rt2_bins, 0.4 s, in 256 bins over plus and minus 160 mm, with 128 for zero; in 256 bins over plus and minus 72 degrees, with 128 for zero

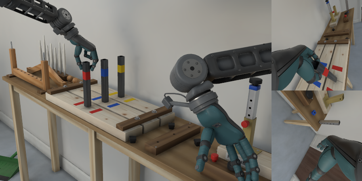R -235 -245 197, -77 -11 -64, 45 -79 -41, 96, tips 15 -12 123, 21 106 124, 4 106 125, -13 107 122. L 377 329 219, -2 1 -100, -27 96 1, 24, tips 14 -27 123, 26 -73 126, 6 -59 122, -10 -42 56. Base. Camera -816 -216 565, 91 25 -33, 27 -96 1

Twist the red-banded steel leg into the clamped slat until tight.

0 128 128 128 128 128 128 0 128 128 128 128 128 128 128 128 128 128 128 128 126 131 127 128 128 178 135 128 128 129 128 132 128 128 125 130 128 129 132 128 128 128
